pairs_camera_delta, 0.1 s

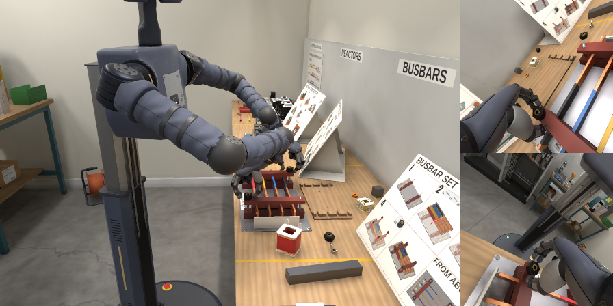R 59 138 1109, 0 93 36, -99 -4 13, 36, tips 15 21 124, 24 73 125, 6 72 125, -10 40 66, -22 39 60. L 235 59 1317, 1 93 36, -90 -15 41, 36, tips 15 -21 124, 24 -72 125, 6 -72 125, -10 -40 66, -21 -40 59. Base. Camera 1464, -1 -93 -36

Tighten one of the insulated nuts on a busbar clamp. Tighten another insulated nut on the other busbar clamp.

R: position x=+0 y=+1 z=+0 rotation rx=-0.3 ry=-2.7 rz=-1.4 thumb thumb_x=+0 thumb_y=+0 thumb_z=+0 index index_x=+0 index_y=+0 index_z=+0 middle middle_x=+0 middle_y=+0 middle_z=+0 ring ring_x=+0 ring_y=+0 ring_z=+0 little little_x=+0 little_y=+0 little_z=+0 | L: position x=+1 y=-1 z=-1 rotation rx=-0.5 ry=-18.1 rz=-7.3 grip=+1 thumb thumb_x=+0 thumb_y=+1 thumb_z=+0 index index_x=+0 index_y=-1 index_z=+0 middle middle_x=+0 middle_y=-1 middle_z=+0 ring ring_x=+0 ring_y=+0 ring_z=+0 little little_x=+0 little_y=+0 little_z=+0 | base forward=+0 left=+0 turn_left=+0.0
